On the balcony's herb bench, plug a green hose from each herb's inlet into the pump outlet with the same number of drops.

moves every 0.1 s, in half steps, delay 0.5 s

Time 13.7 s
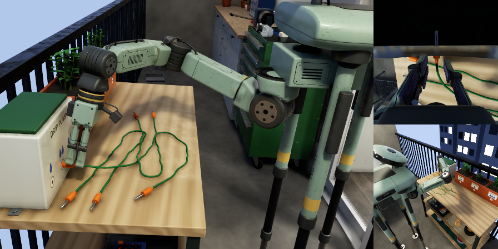C524 R438614448479596479499521598032e494567539

R591510485516454506500e491530508
R590522487516452501500e490526502
R581534487516452491500e490518496
R572544489516452482500
R558548490516456476500
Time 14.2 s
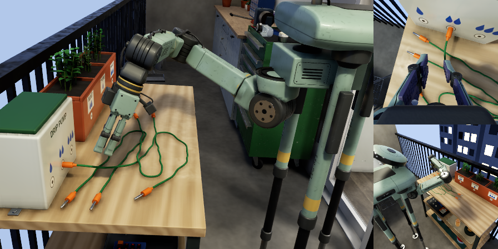C524 R457604445463591482466505594032e499561544

R551546492514460475500
R538538494510474482500
R528528496505488491500
R515514498501496499500
hold
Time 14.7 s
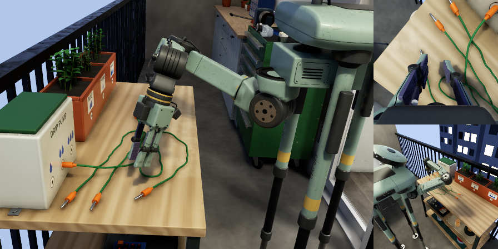C524 R478612442475595481431497572032e496567544

hold
hold
R499516499
R497530497500502500500
R498540496e497512500
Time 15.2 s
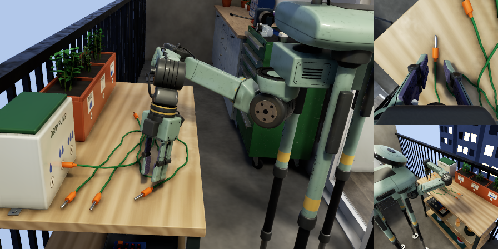C524 R485619441488598484420500559032e493573540

R498538496e497512500
R499532499e497514500
R500522500500500500468e499508501
R500512500
hold
hold
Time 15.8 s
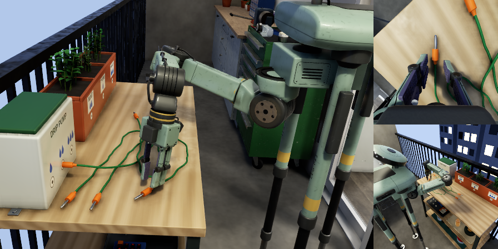C524 R485624441488598484420500560032e492575540

hold
hold
hold
hold
hold
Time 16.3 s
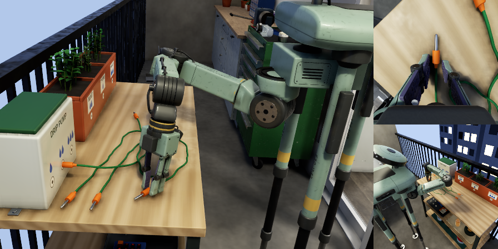C524 R485629440488598484420500560021e492577540

hold
R497486503500502500500
R498464509499504501500
R493432523499514507500
R488408543498524514500
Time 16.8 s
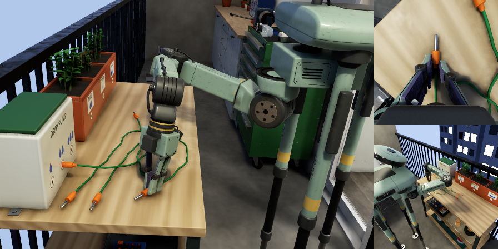C524 R485629440488598484420500560014e492577540

R481408569495530520500e554450559
R474424592495532520500e569462578
R465448611497532519500
R464468618499532513500
R460482623502532510500e576512577
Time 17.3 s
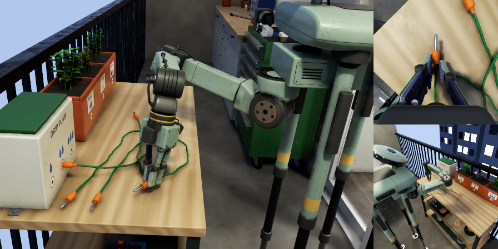C524 R484622442485597484423499564013e494573542

R459490624503532505500e576514568
R456498624503532503500e573516557
R454504623504532501500e565516547
R450512622505532497500e553516537
R447520619505532491500e538516526
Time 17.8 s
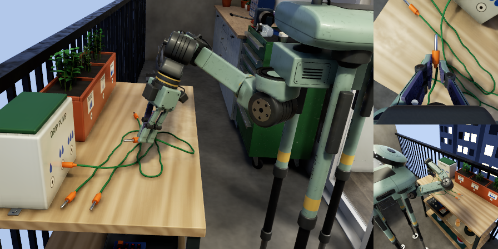C524 R477604466466593487444491582013e510567561

R444530611503532484500e521510513
R440540602503532481500
R437548588505530483500
R439550571505528486500
R453542546504518490500
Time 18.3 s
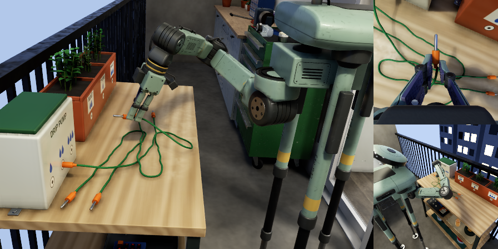C524 R465604498462593500470488594013e528572576

R470530524503508497500
R484516509
hold
hold
hold
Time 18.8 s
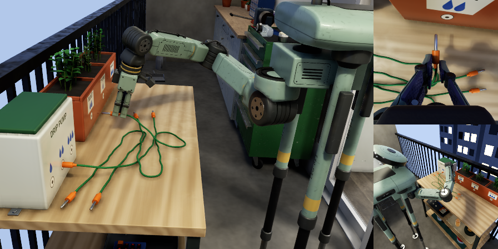C524 R450614523478597510495488599013e528576577

hold
hold
hold
hold
hold
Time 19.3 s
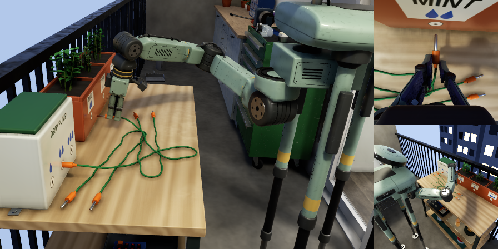C524 R446618527480597512498487599013e526577576

R489500498e494490495
R477500498500502500500e485492489
R474500499
R476500500
R474500499
R473500500500500503500
R476500500
R476500500500500506500
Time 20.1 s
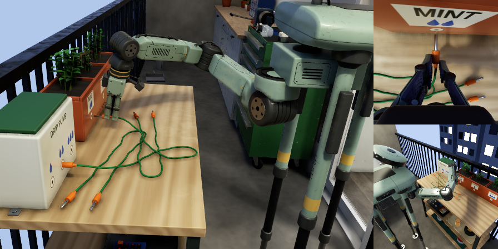C524 R443618526480597512499487599013e525576575

R473502500
R474500499499498507500
R470500500
R466502499499500510500
R462502501
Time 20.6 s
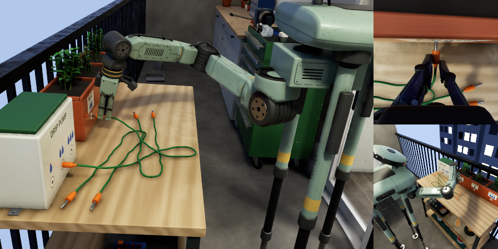C524 R438618526480597513499487599013e521577572

R463502499
hold
R474502499
hold
hold
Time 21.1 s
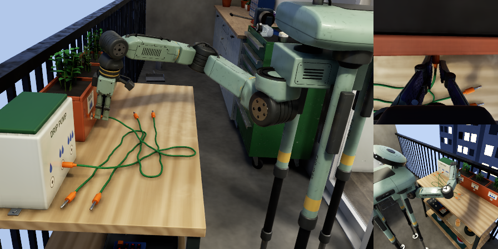C524 R436618526480597513499487599013e519577571

R484502499499500507500e506492503
R493500499500500503500e504490501
R499500499500500500500
R501500499
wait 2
R501500499500500500518
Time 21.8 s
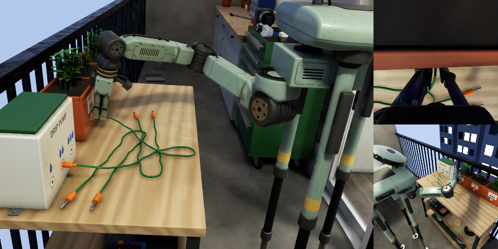C524 R434618526480597513499487599013e518576570

hold
hold
hold
hold
hold
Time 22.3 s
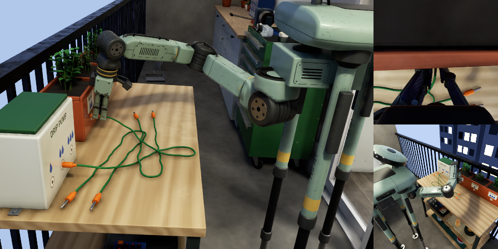C524 R434618526481597513499487599014e518576570

R501498501
R507486501
R516468501499504501500
R530450505495518512500
R540442512491532522500
R551450524486542528500e577490543
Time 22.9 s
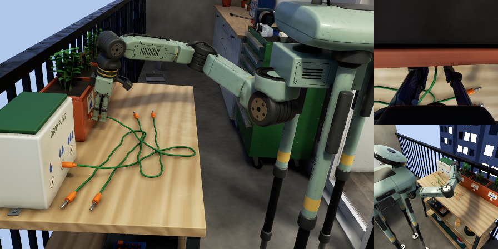C524 R434618526481597513499487599032e518576570

R557462532483548531500
R560482543482552526500
R564494552481556521500
R561502555481556512500
R562504553482558508500e572512522
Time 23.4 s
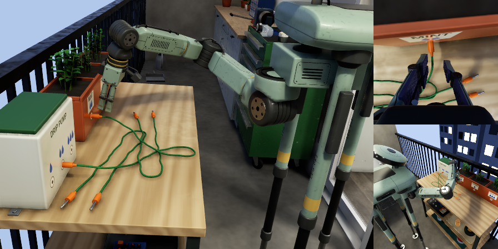C524 R441608528472595512516492598032e524573574

R561514549482558502500e565506515
R562524548482560500500e559512512
R558536544481560494500e547516510
R550542540483558492500e539516508
R547546537483556492500e536516505
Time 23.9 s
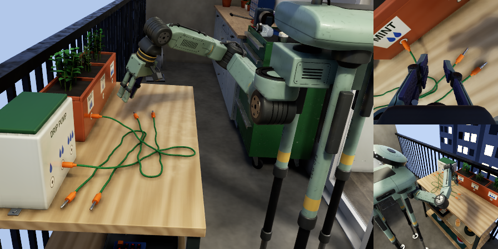C524 R457604540460591514559514580032e547577585

R541542532484550494500e531516504
R532534524488534495500
R524526516494516497500
R513514509
hold
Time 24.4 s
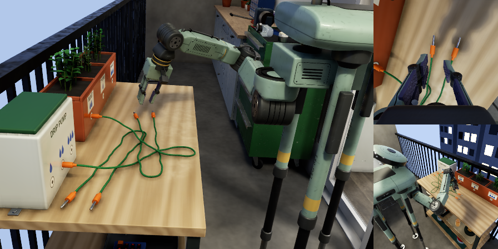C524 R472612552471594518591522536032e561580588

R500500500
hold
R500502500
R497514500500502500500
R497530500
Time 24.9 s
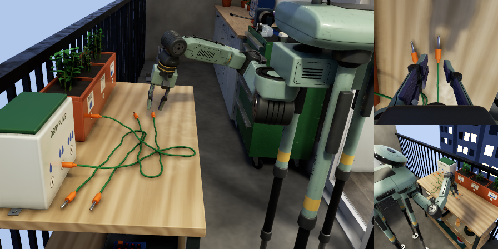C524 R478619556477596517597521515032e568585589

R499538499
R499538499
R499530499
R500522500503500500468
R500512500
Re500496500
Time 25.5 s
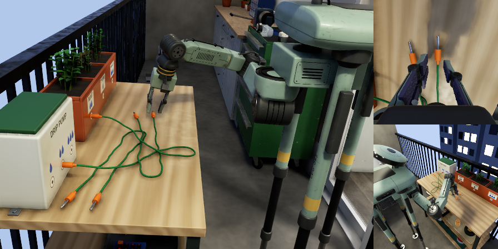C524 R478623556477596517597521514032e568586589

R497506500
hold
hold
hold
hold
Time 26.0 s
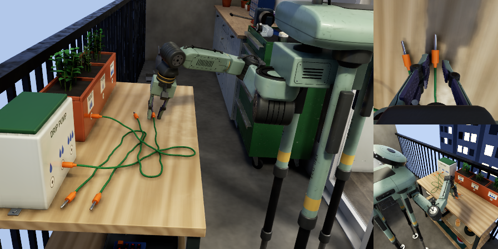C524 R478628556477596518597521514022e568590589

hold
hold
R499486499
R497466495500496500500
R495436482501482501500
